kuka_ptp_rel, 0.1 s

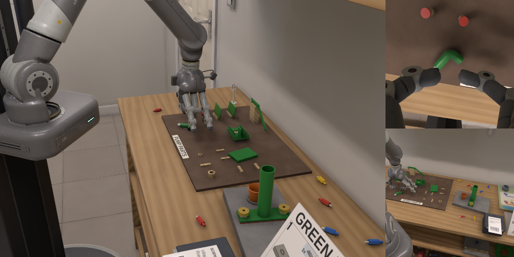R joints -63 31 -11 110 -1 49 77, 345 409 64, -6 -1 -100, 69 -72 -4, 24, tips 0 -25 158, 30 121 160, 0 22 160, -30 125 157. Torso joints 740. Camera 818 -793 675, -31 83 -46, 94 35 0

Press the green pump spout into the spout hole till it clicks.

PTP_REL {A1 -1.59, A2 0.69, A3 -1.66, A4 -0.39, A5 1.42, A6 0.63, A7 6.41}
